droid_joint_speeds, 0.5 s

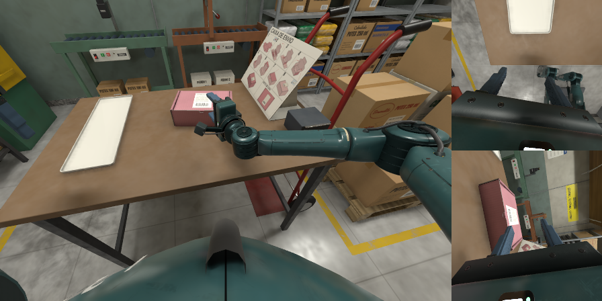R joints 76 23 -96 102 164 54 -172, 589 44 160, 90 43 -7, 7 3 100, 56. L joints 126 81 -105 100 -80 109 -160, 379 450 227, 0 0 -100, -1 -100 0, 80. Torso joints 321. Base. Head 0 46. Camera 110 0 450, 70 0 -72, 0 -100 0

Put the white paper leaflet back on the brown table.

[0.00, 0.00, 0.00, 0.00, 0.00, 0.00, 0.00, 0.49, 0.00, 0.00, 0.00, 0.00, 0.00, 0.00, 0.00, 0.28, 0.000, 0.070, -0.042, 0.189, 0.00, 0.00]
